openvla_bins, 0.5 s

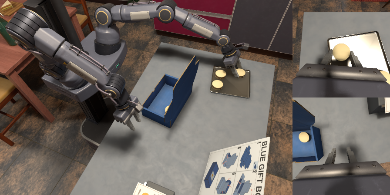R -47 111 889, 30 67 68, -52 71 -47, 35. L 509 -143 1157, 54 70 46, -52 71 -48, 54. Base. Camera 1759, -10 -60 -79

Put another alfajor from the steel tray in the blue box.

128 128 128 128 128 128 82 105 105 100 128 128 128 121 128 128 128
